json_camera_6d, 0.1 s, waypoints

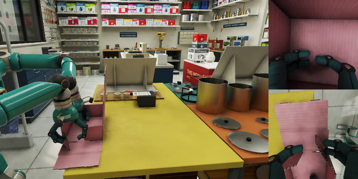R -249 202 691, 8 95 31, -99 12 -10, 49, tips 0 -33 129, 12 32 131, -12 34 131. L -255 177 921, 25 89 38, 13 36 -92, 12, tips 0 13 125, 12 -15 130, -12 -15 126. Base. Camera 1254, 0 -96 -29
{"right": {"position": [-0.249, 0.202, 0.691], "rotation": [0.128, 0.303, -0.944, -0.988, 0.117, -0.097], "gripper": 0.049, "thumb": [0.000, -0.033, 0.129], "index": [0.012, 0.032, 0.131], "middle": [-0.012, 0.034, 0.131]}, "left": {"position": [-0.255, 0.177, 0.921], "rotation": [0.960, -0.281, 0.021, 0.126, 0.364, -0.923], "gripper": 0.012, "thumb": [0.000, 0.013, 0.125], "index": [0.012, -0.015, 0.130], "middle": [-0.012, -0.015, 0.126]}, "base": [0.000, 0.000, 0.000]}

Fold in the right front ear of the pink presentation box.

{"right": {"position": [-0.219, 0.190, 0.730], "rotation": [0.127, 0.303, -0.944, -0.992, 0.061, -0.114], "gripper": 0.049, "thumb": [0.000, -0.034, 0.129], "index": [0.012, 0.032, 0.130], "middle": [-0.012, 0.032, 0.130]}, "left": {"position": [-0.256, 0.187, 0.925], "rotation": [0.958, -0.286, 0.022, 0.128, 0.359, -0.925], "gripper": 0.017, "thumb": [0.000, 0.017, 0.129], "index": [0.012, -0.016, 0.130], "middle": [-0.012, -0.017, 0.130]}, "base": [0.000, 0.000, 0.000]}
